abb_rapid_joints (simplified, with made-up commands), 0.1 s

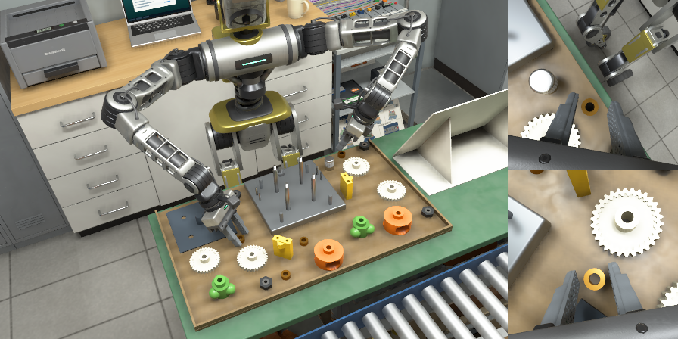R joints 103 43 -125 89 -70 38 -17, 548 -183 26, 29 37 -88, 78 -62 0, 35. L joints 111 65 -123 118 -59 70 -88, 318 208 64, -29 -37 -88, -78 63 0, 35. Torso joints 415. Base. Camera 1457 -288 1065, -74 14 -66, 26 96 -9
T_ROB_R: MoveAbsJ [103.4,43.0,-125.2,88.8,-69.8,37.6,-16.8], v10, fine, tool0;
T_ROB_R: g_MoveTo 35.3;
T_ROB_L: MoveAbsJ [110.8,64.8,-122.8,117.8,-59.4,70.2,-87.9], v10, fine, tool0;
T_ROB_L: g_MoveTo 35.5;
Set_torso [414.9];
Set_base [0.0,0.0,0.0];

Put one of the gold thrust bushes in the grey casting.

T_ROB_R: MoveAbsJ [102.4,43.5,-123.7,88.8,-71.1,38.3,-16.3], v60, fine, tool0;
T_ROB_L: MoveAbsJ [110.9,64.9,-122.8,117.8,-59.4,70.3,-87.9], v10, fine, tool0;
